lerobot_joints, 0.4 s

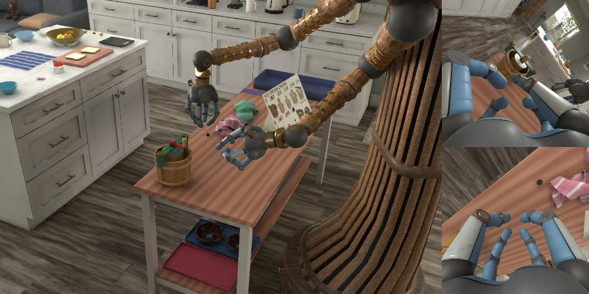R joints 60 51 -92 89 51 -88 -136, 661 -342 781, 0 0 -100, -97 24 0, 34, tips 0 -27 179, 27 0 179, 0 27 179, -26 0 179. L joints 78 -59 -39 116 48 -52 76, 589 24 861, 92 -25 -31, 30 -8 95, 15, tips 0 0 178, 34 0 132, 0 -34 132, -34 0 132. Torso joints 415. Base. Camera 615 1502 1714, -2 -87 -50, -100 1 2
{"right_j1.pos": 60.1, "right_j2.pos": 50.8, "right_j3.pos": -92.2, "right_j4.pos": 89.0, "right_j5.pos": 50.5, "right_j6.pos": -87.8, "right_j7.pos": -135.7, "right_grip.pos": 18, "right_thumb_x.pos": 0.0, "right_thumb_y.pos": -27.1, "right_thumb_z.pos": 179.0, "right_index_x.pos": 26.8, "right_index_y.pos": 0.0, "right_index_z.pos": 178.9, "right_middle_x.pos": -0.1, "right_middle_y.pos": 26.8, "right_middle_z.pos": 178.9, "right_ring_x.pos": -26.2, "right_ring_y.pos": 0.3, "right_ring_z.pos": 179.4, "left_j1.pos": 77.9, "left_j2.pos": -59.1, "left_j3.pos": -39.2, "left_j4.pos": 116.0, "left_j5.pos": 48.1, "left_j6.pos": -51.9, "left_j7.pos": 75.8, "left_grip.pos": 7, "left_thumb_x.pos": 0.0, "left_thumb_y.pos": -0.3, "left_thumb_z.pos": 178.5, "left_index_x.pos": 33.9, "left_index_y.pos": 0.2, "left_index_z.pos": 132.3, "left_middle_x.pos": 0.0, "left_middle_y.pos": -34.4, "left_middle_z.pos": 131.9, "left_ring_x.pos": -34.3, "left_ring_y.pos": 0.2, "left_ring_z.pos": 132.1, "t1.pos": 415.1, "forward.pos": 0.0, "left.pos": 0.0, "turn_left.pos": 0.0}

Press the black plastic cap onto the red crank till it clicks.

{"right_j1.pos": 66.6, "right_j2.pos": 49.8, "right_j3.pos": -94.5, "right_j4.pos": 83.4, "right_j5.pos": 49.8, "right_j6.pos": -82.5, "right_j7.pos": -139.8, "right_grip.pos": 18, "right_thumb_x.pos": 0.0, "right_thumb_y.pos": -27.2, "right_thumb_z.pos": 179.0, "right_index_x.pos": 26.4, "right_index_y.pos": 0.0, "right_index_z.pos": 178.9, "right_middle_x.pos": -0.1, "right_middle_y.pos": 27.6, "right_middle_z.pos": 179.1, "right_ring_x.pos": -26.3, "right_ring_y.pos": 0.3, "right_ring_z.pos": 179.4, "left_j1.pos": 78.0, "left_j2.pos": -59.1, "left_j3.pos": -39.2, "left_j4.pos": 115.9, "left_j5.pos": 48.2, "left_j6.pos": -51.8, "left_j7.pos": 75.8, "left_grip.pos": 7, "left_thumb_x.pos": 0.0, "left_thumb_y.pos": 0.2, "left_thumb_z.pos": 178.1, "left_index_x.pos": 33.6, "left_index_y.pos": 0.3, "left_index_z.pos": 132.9, "left_middle_x.pos": 0.1, "left_middle_y.pos": -34.5, "left_middle_z.pos": 131.8, "left_ring_x.pos": -34.4, "left_ring_y.pos": 0.2, "left_ring_z.pos": 132.0, "t1.pos": 415.5, "forward.pos": -0.2, "left.pos": -0.1, "turn_left.pos": 0.0}
